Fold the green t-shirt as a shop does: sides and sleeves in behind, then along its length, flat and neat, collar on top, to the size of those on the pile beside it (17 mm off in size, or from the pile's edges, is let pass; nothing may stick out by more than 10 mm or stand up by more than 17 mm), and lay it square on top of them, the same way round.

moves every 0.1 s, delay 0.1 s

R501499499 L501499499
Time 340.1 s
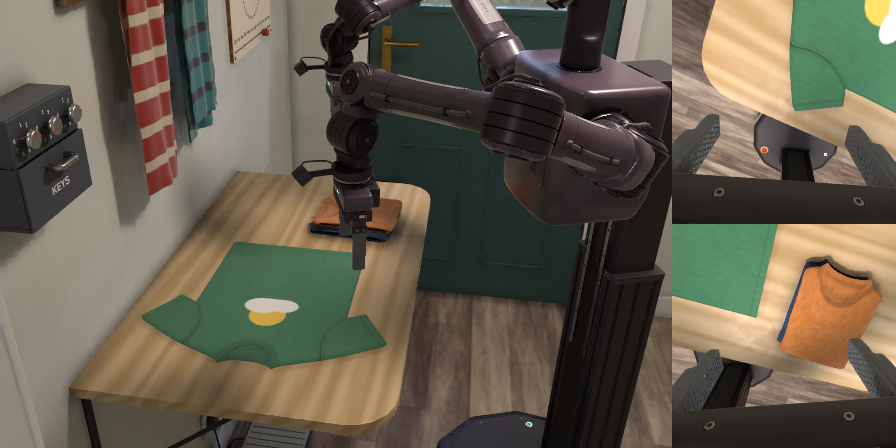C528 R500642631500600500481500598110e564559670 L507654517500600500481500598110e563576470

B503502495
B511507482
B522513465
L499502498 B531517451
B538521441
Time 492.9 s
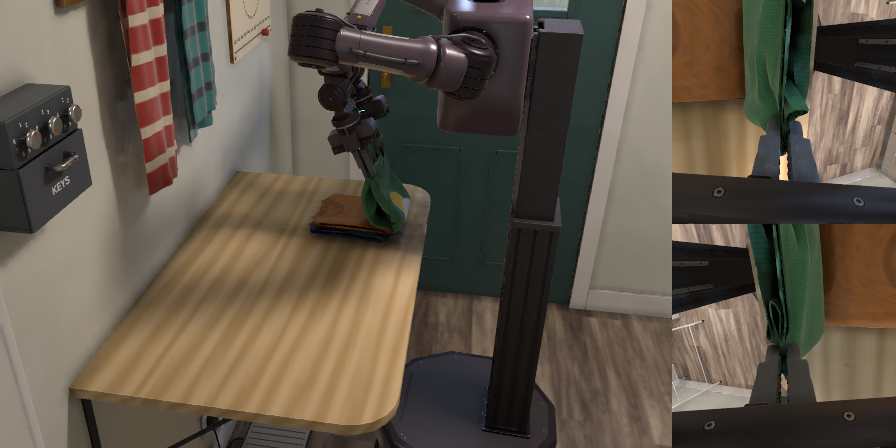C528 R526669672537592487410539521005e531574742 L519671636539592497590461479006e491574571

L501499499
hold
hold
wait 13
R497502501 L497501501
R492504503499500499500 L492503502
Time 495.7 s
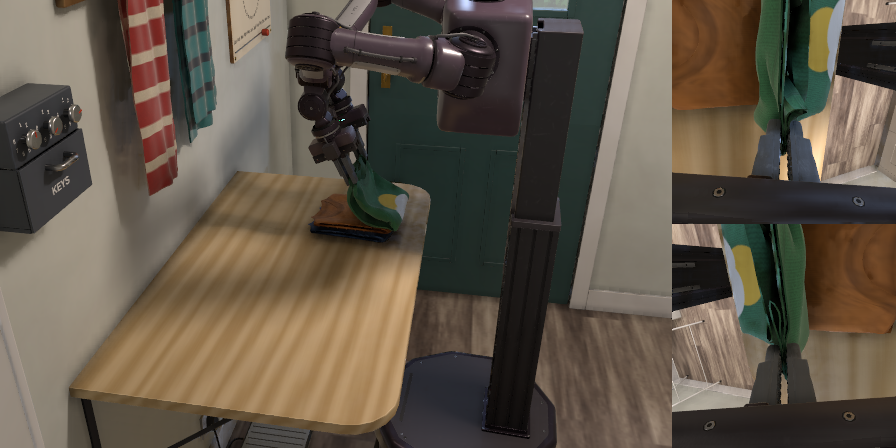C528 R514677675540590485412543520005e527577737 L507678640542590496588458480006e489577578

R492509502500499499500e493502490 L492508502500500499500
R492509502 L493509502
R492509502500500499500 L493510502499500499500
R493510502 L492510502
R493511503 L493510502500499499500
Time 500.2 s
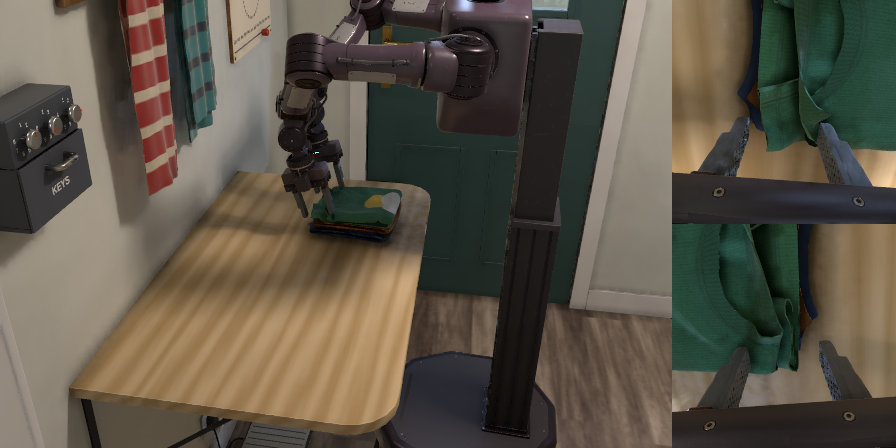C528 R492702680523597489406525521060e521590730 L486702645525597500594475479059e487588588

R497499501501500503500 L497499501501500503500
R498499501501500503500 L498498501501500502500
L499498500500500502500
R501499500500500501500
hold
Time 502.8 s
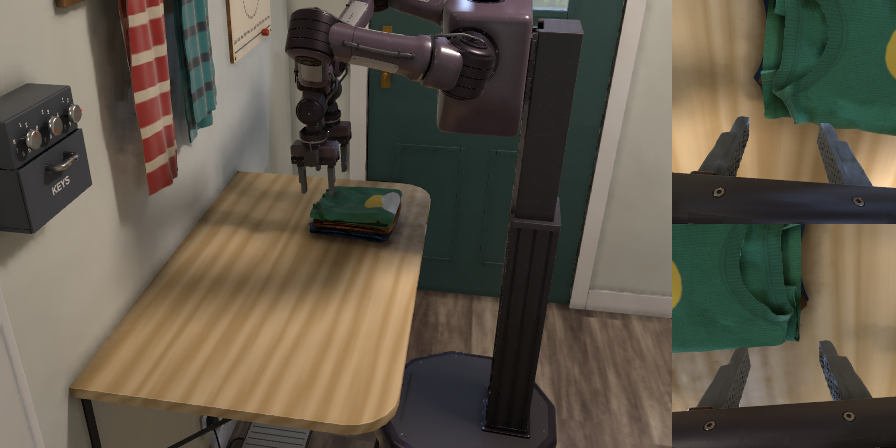C528 R494686679505600499403505522060e525579735 L487686644505600499597495478059e489575583

hold
hold
R499506500501500501500 L500505501500500501500
R496511500501500502500 L500511502500500503500
R496513500500500502500e496504495 L500513502501500503500
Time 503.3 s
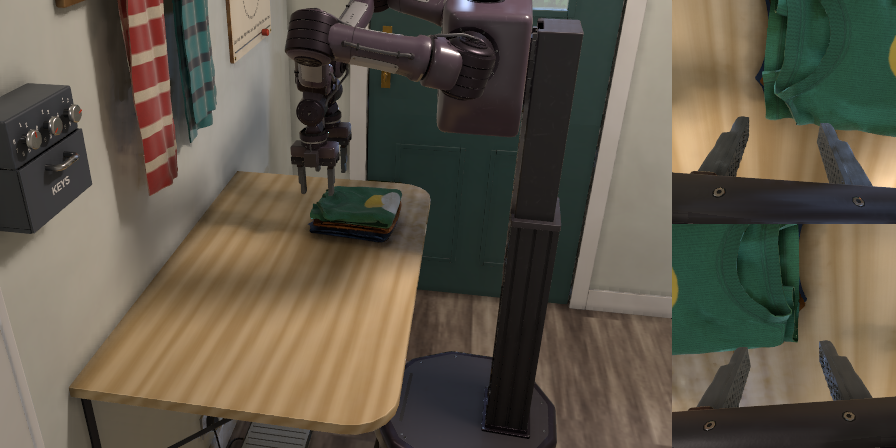C528 R493689680504600499403504522060e524581734 L486689645503600499598496478059e489577585

R496513500500500503500e496506495 L499512502501500502500
R497512499 L500511501501500502500
R497511499501500502500 L500511501
R498510500 L500511501500500501500
R499510500 L500511500
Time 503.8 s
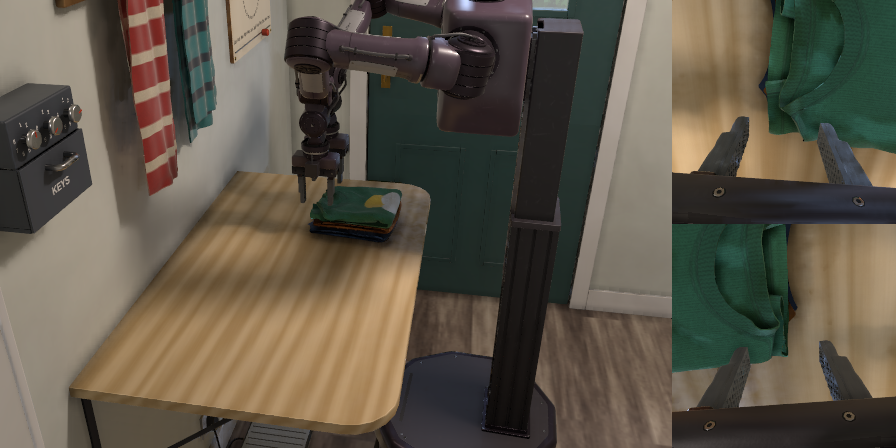C528 R491696679500600500402500522060e522584732 L485696646500600500598499478059e488581587

R499511500 L500510500
R500511500 L500511500
R501511500 L500511500
R501510500 L500510500
R501508500 L501507500
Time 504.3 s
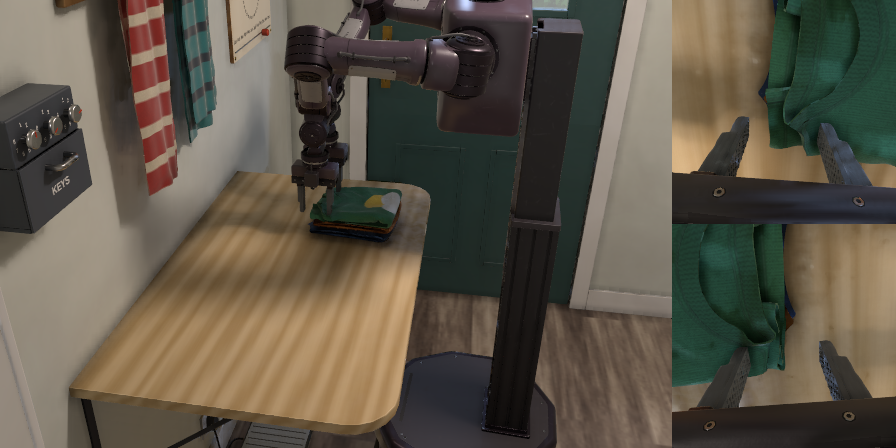C528 R490702680500600500402500522060e521588731 L485702646500600500598500478059e488586588

R500505500 L500505500
R499503500
L499502500
R498503501500500501500 L498502500
R498503501 L497502500
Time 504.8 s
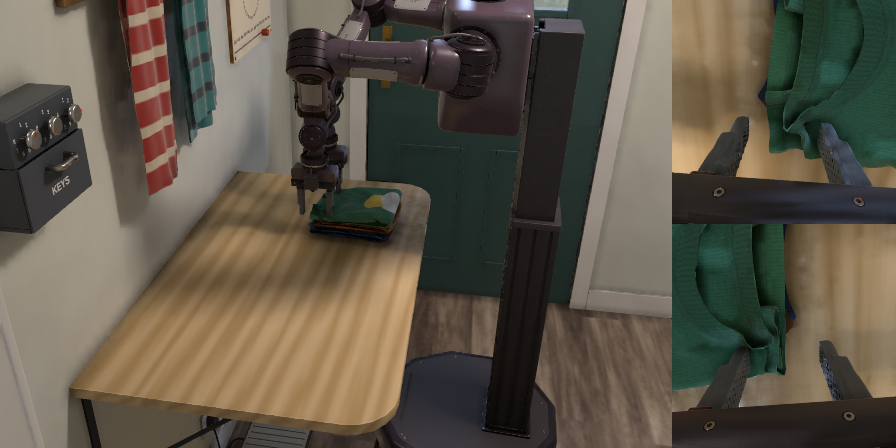C528 R490703680501600500402501522060e521589730 L485703646501600500598499478060e488586589

R497503501 L496502500
R496503501 L496502501
R496503501 L496502501
R495503502 L495501501
hold
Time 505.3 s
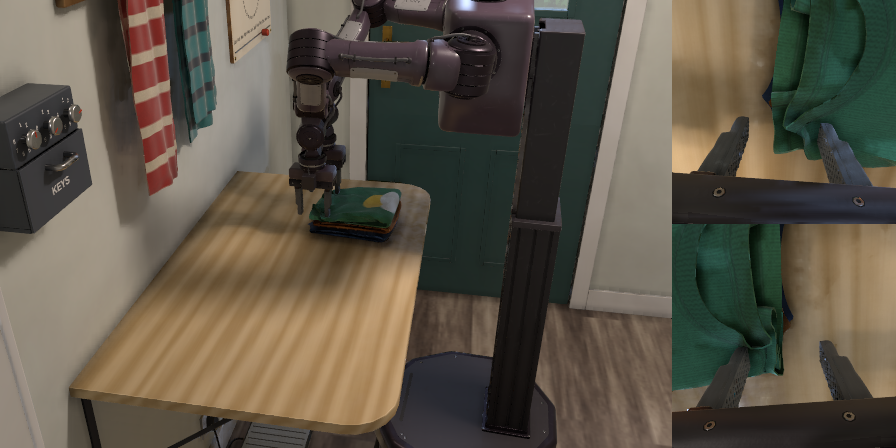C528 R489703680502600500402502522061e521589730 L483703647501600500598499478060e488587589

hold
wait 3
R499501501
R499500501 L499499499
R499500501
R500499501 L500499500
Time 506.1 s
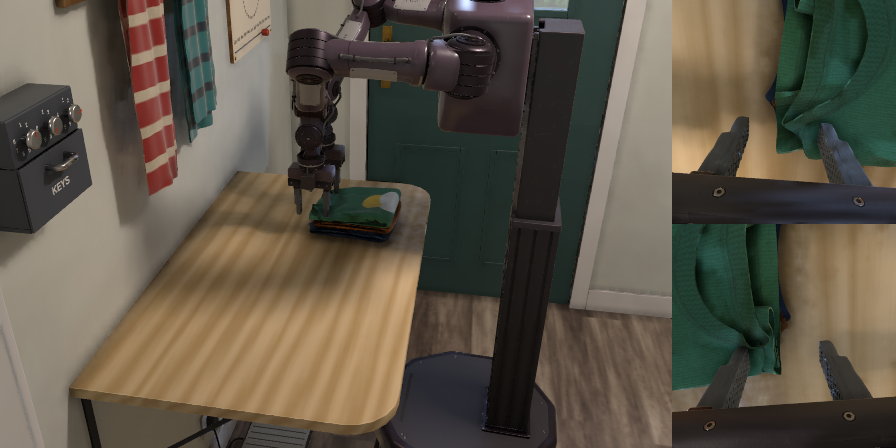C528 R489703680501600500402501522060e521589730 L482703647501600500598499478060e488586589

hold
R499500500 L500499500
hold
R499500501 L499500500
R498500501 L498500500
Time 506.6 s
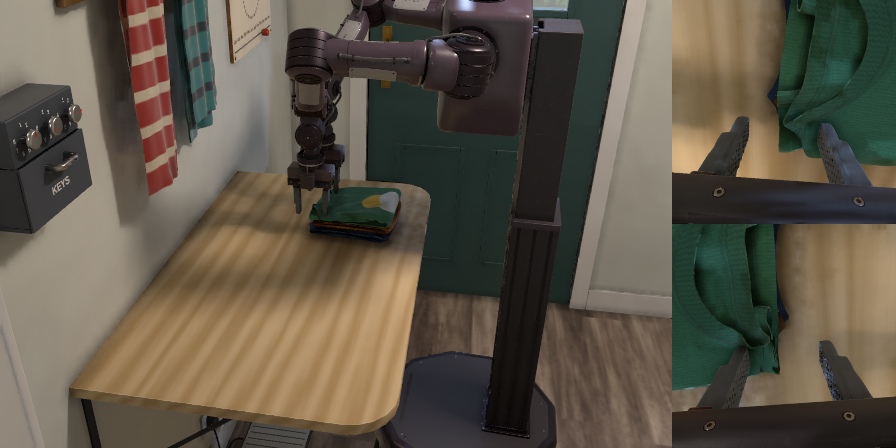C528 R488702680501600500402501522060e521589730 L482702647500600500598499478059e487586589

R497500501 L497500501
R497500501 L497500501
R496500501 L497500501
R496500501 L497500501e500498503
R496500501 L497500500
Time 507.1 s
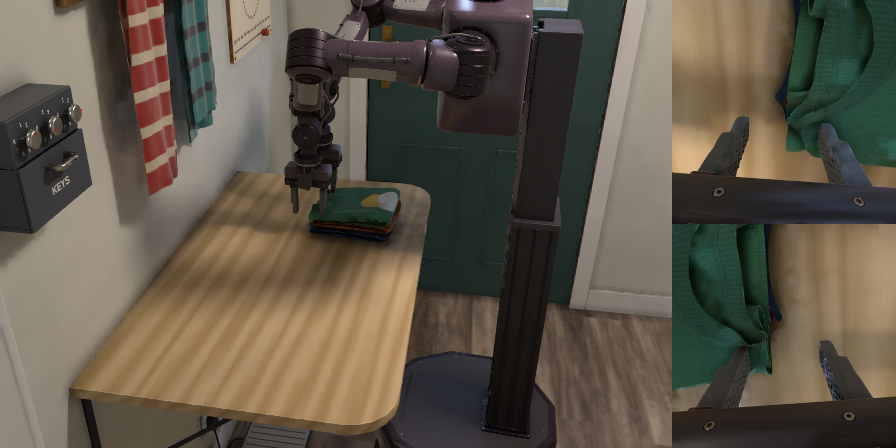C528 R486702680501600500402501522060e521589730 L480703647501600500598499478059e488586590

L497499500
hold
hold
hold
R499500501 L500500500
R498500501 L498500500
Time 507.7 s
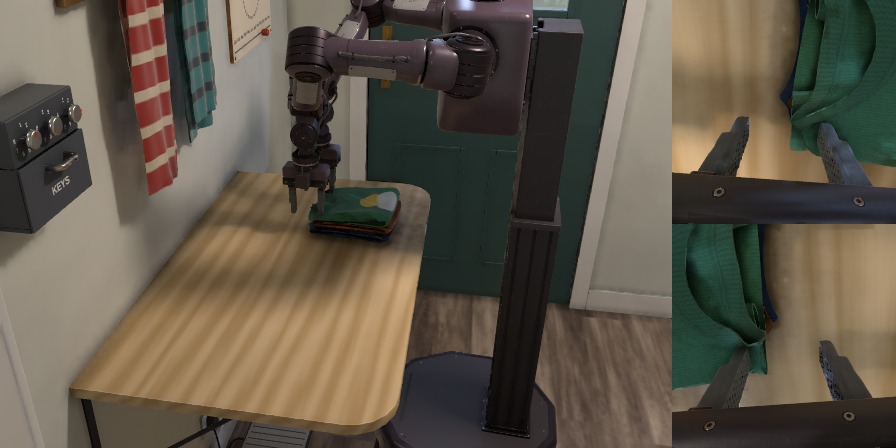C528 R485702681500600500402500522060e520589729 L479702647500600500598500478059e488586590

L498500500
R499500500 L498499500
R499496500 L499496500
R500491500e500494499 L500491501
R501485500e501489500 L501485500
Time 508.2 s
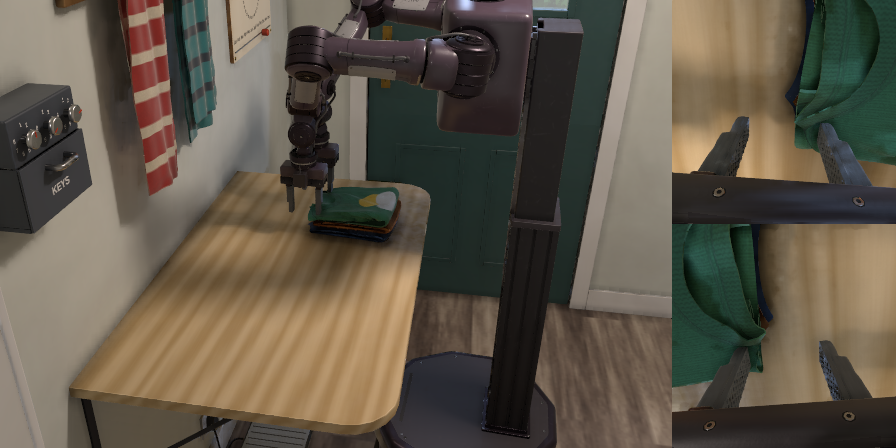C528 R484701681500600500402500522060e520589729 L478701648500600500598500478059e488585590

R502480499 L502480499
R502478499 L503478499
R503481500 L503481499e502486499
R505486499 L504486499e501491498
R506490498 L507491499e500497497
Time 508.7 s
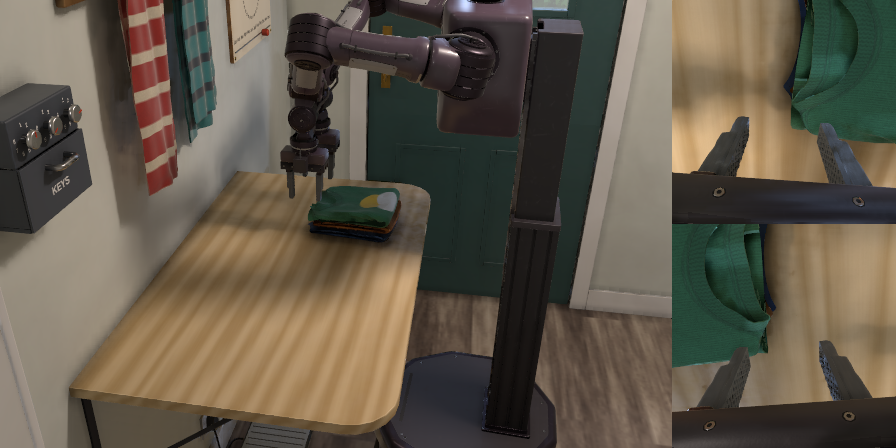C528 R486691681500600500402500522060e522581732 L479691647500600500598500478059e489578587

R510493497 L511494497e500497496
R515494496 L514494496e501496497
R520495494 L518494495
R523495493 L521495494
R526495492 L524495493
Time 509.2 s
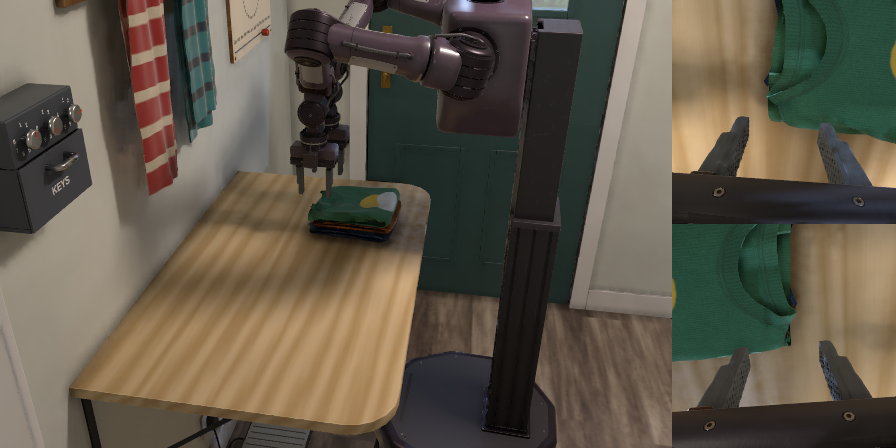C528 R494688678500600500402500522060e524579734 L487688645500600500598500478059e489576584

R530496491 L528496492
R533497490e501498501 L531497491
R536498490e500498499 L533498490
R538498489 L536499490
R537499489 L535499490e500500501
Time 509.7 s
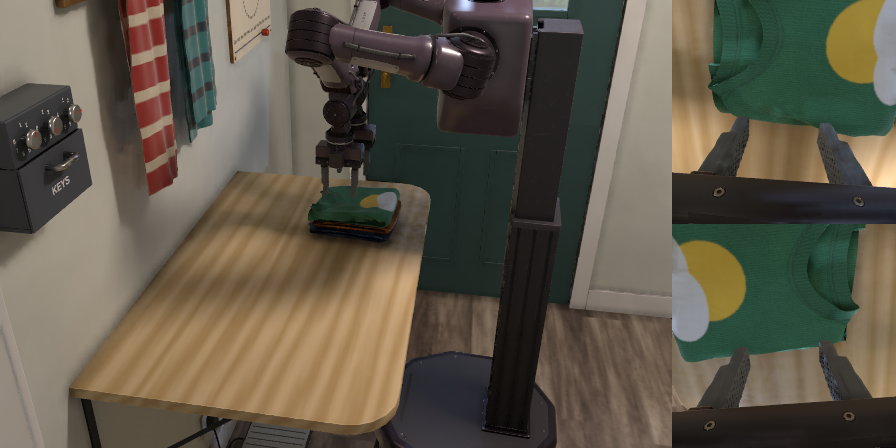C528 R513686673500600500402500522060e525579735 L504686641500600500598500478059e489576581

R524499493 L522499494
hold
R501500499
hold
L501500499
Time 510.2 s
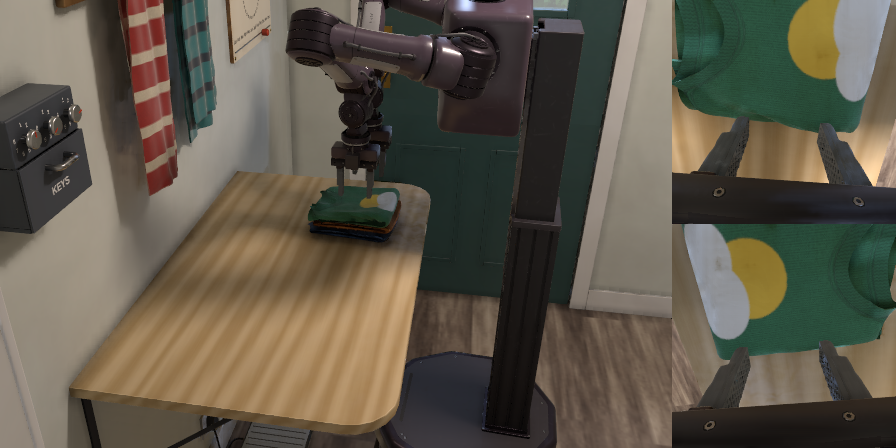C528 R518686672500600500402500522060e524579735 L509686639500600500598500478059e489576582

hold
hold
L502499500
hold
hold
hold
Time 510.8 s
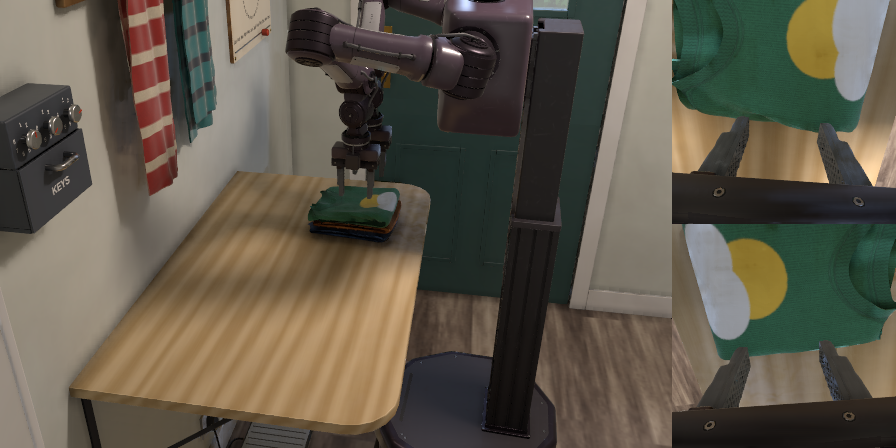C528 R519686672500600500402500522060e524579735 L510686639500600500598500478059e489576582

R509503497500500500496 L510503498500500501497
R515506494500500500492 L518507496500500501493
R517508494 L521508496
R515508494500500500489 L519508497500500500489
R513508495 L517508497
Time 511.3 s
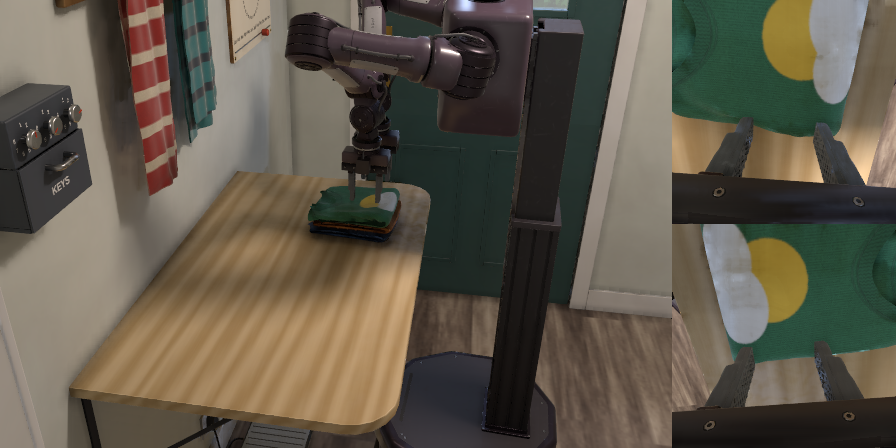C528 R524689670500600500402500522049e523582733 L517689638499600500598500478048e489578584

R511508496500500500496 L513508498500500500497
R508508497 L510508498
R506509498 L507508499
R503509499 L504509499e499504502
R501509500 L501510500e499504501
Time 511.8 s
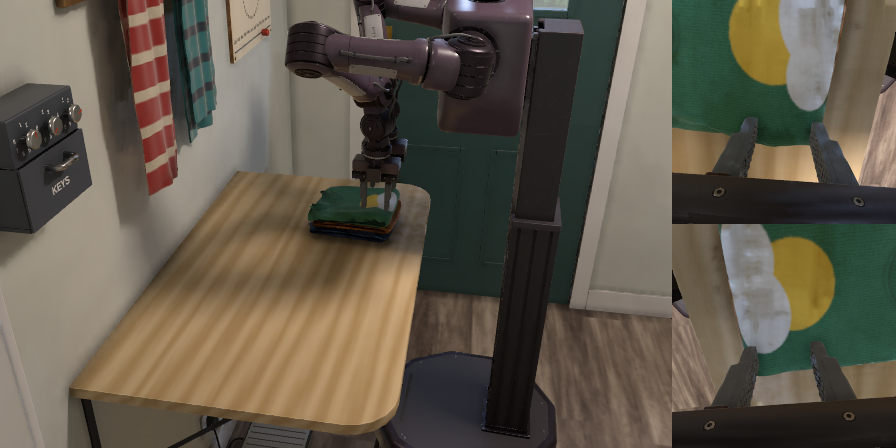C528 R528695668500600500402500522045e521587730 L522695637500600500598500478045e488583588

R501510500 L500510500e499505501
R501511500 L501511500
R501510500 L502510500
R502509500 L501509500
R501507500 L501507499
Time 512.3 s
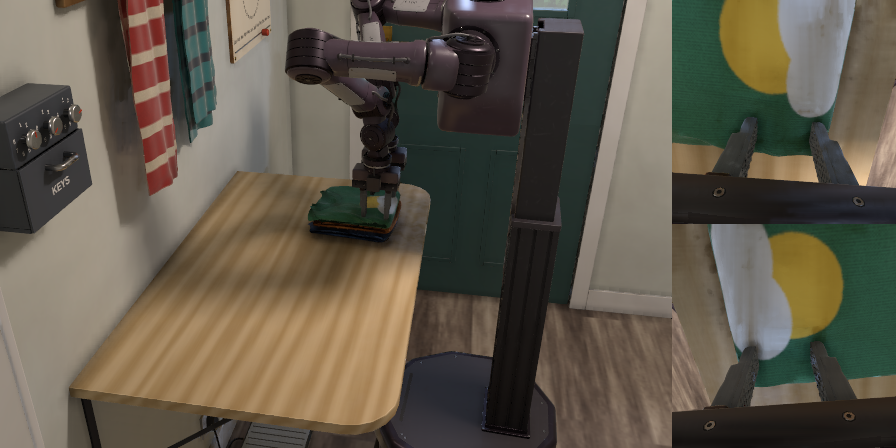C528 R529700668500600500402500522045e520591730 L522701638500600500598500478045e487587590

R501506500 L501505499
R501504499e499501498 L500504500
Re498499498
R501502500 L501502499
hold
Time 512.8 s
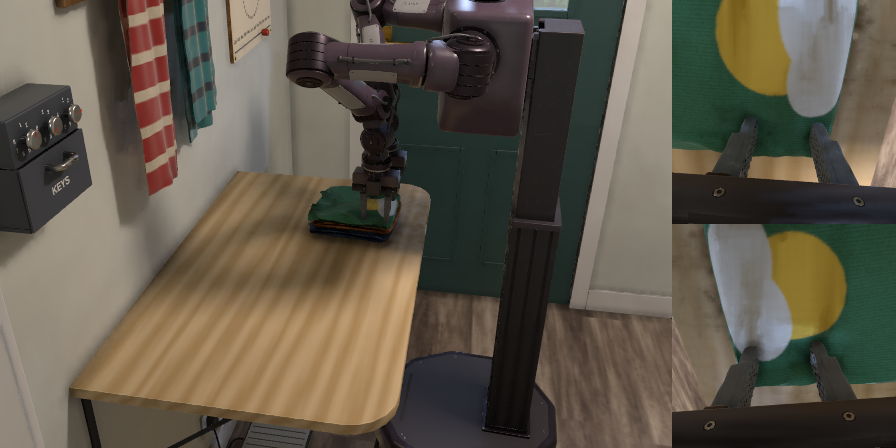C528 R529702668500600500402500522045e520591729 L522702637500600500598500478045e487588590

hold
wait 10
R501497500 L501498500
R501493500 L501494500
R501492500 L501492499
R501490499 L501490499
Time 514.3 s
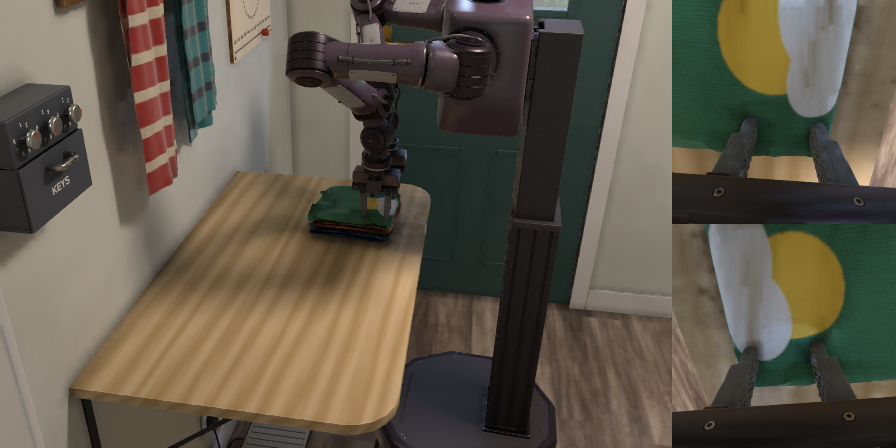C528 R529700668500600500402500522045e520590730 L522700638500600500598500478045e488587589

R501490499 L501490500
R501491500 L501491500
R498491501 L499491500
R495490501 L496491501
R492491502 L491491502e501488496
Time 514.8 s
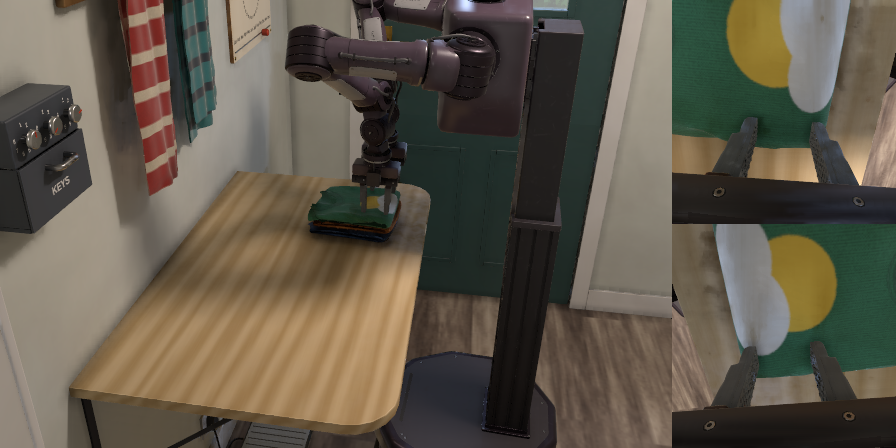C528 R528695668500600500402500522045e521587731 L521695637500600500598500478045e488584587

R488491503 L487491503e501489494
R484491504 L484491503e501492492
R481491505 L481491504e501492492
R479491505 L478491504e501492491
R479492505 L479492504e501493492
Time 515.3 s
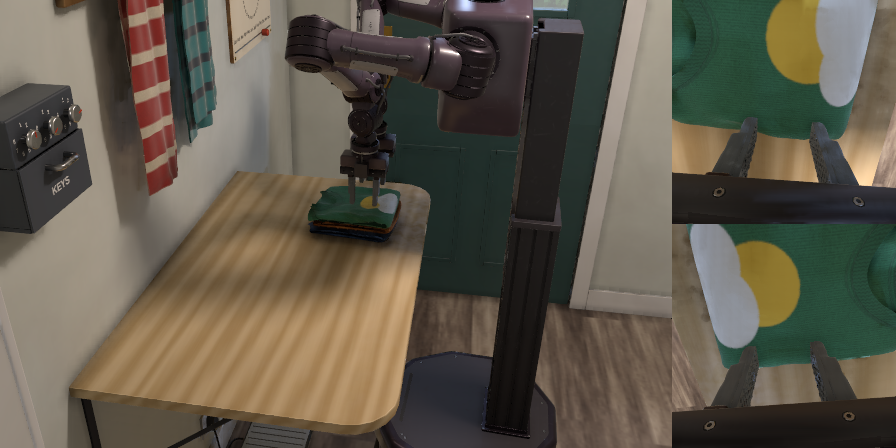C528 R519690671500600500402500522045e523582733 L512690639500600500598500478045e489578583

R487495503 L487495503e501496497
hold
hold
hold
R501500500
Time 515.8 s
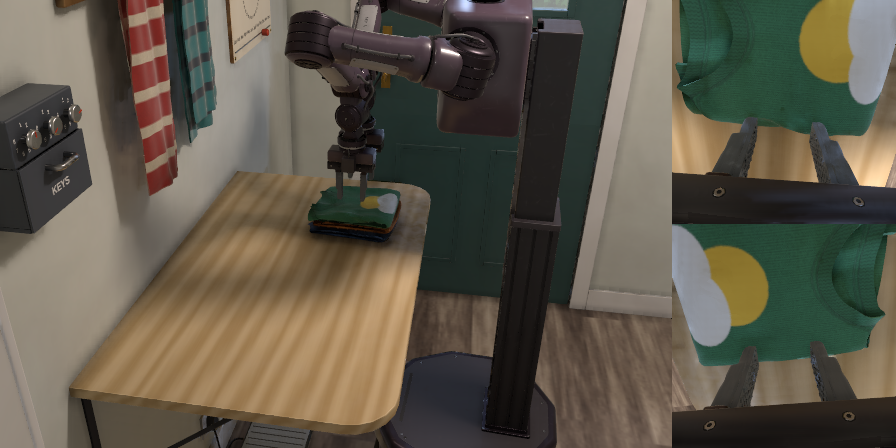C528 R514688672500600500402500522045e524581734 L507689640500600500598500478045e489577583

hold
L500500500
L500500500
hold
hold
R504506502 L498506500
